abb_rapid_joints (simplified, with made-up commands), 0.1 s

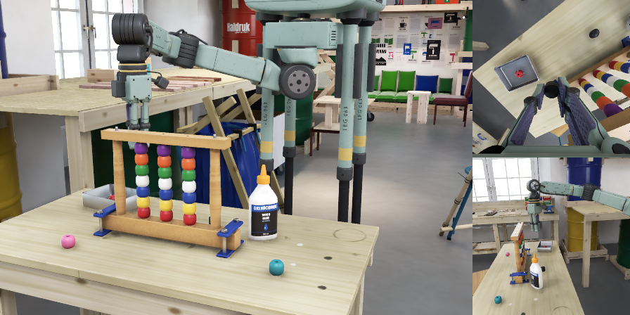R joints 58 105 -86 76 -77 97 -131, 786 -194 192, 0 0 -100, 50 86 0, 24. Torso joints 612. Camera 1731 499 414, -88 -41 -23, -42 91 0
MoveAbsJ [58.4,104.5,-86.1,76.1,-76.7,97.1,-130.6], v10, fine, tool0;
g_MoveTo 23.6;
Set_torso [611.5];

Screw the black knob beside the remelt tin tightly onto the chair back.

MoveAbsJ [50.2,107.7,-85.3,62.8,-76.2,102.5,-142.4], v600, fine, tool0;
g_MoveTo 0.6;
